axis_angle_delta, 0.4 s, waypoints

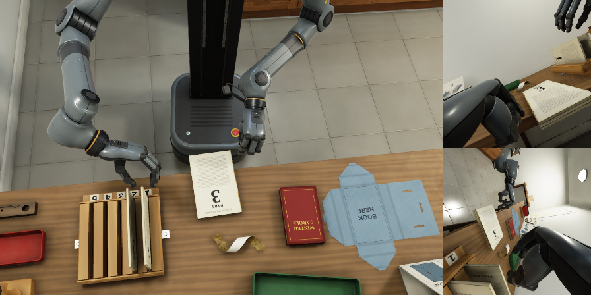R 670 -213 1041, 59 25 -77, -24 96 13, 35, tips 17 21 123, 26 73 124, 6 73 124, -15 74 121. L 536 65 900, 51 -21 -83, -86 -13 -49, 0, tips 24 -43 81, 23 -47 124, 6 -44 75, -13 -40 67. Base. Camera 1006 -71 1975, -41 6 -91, 3 100 5

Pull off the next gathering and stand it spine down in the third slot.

right position: -3.3 4.2 -0.8; rotation: 0.42 0.89 -0.20 3.2; gripper: 3.5; thumb: 0.0 0.0 0.0; index: 0.0 0.0 0.0; middle: 0.0 0.1 0.0; ring: 0.0 0.0 0.0
left position: 0.3 0.1 -0.1; rotation: 0.05 -1.00 0.08 0.1; thumb: 0.1 0.0 -0.1; index: 0.0 0.0 0.0; middle: 0.0 0.0 0.0; ring: 0.0 0.0 0.0
